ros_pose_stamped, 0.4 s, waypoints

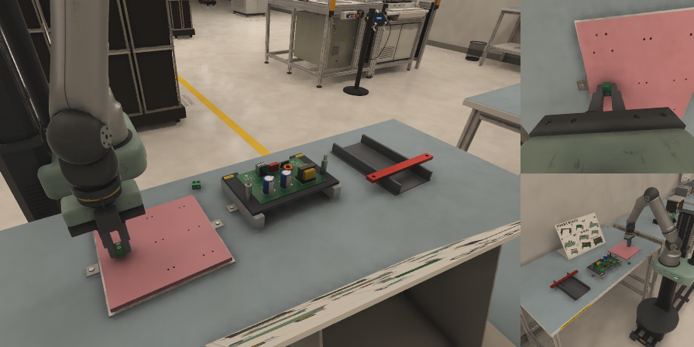R 14 -401 34, 0 0 -100, 100 0 0, 13. Base. Camera 31 -851 460, 43 70 -56, 86 -51 2
pose: {position: {x: 0.0136, y: -0.4008, z: 0.0339}, orientation: {x: 0.708, y: 0.706, z: 0.001, w: 0.002}}
gripper: {position: 0.0131}
base: {forward: 0.0000, left: 0.0000, turn_left: 0.000}

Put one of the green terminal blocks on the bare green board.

pose: {position: {x: 0.0138, y: -0.4006, z: 0.0696}, orientation: {x: 0.705, y: 0.710, z: 0.000, w: -0.001}}
gripper: {position: 0.0081}
base: {forward: 0.0002, left: 0.0000, turn_left: 0.000}
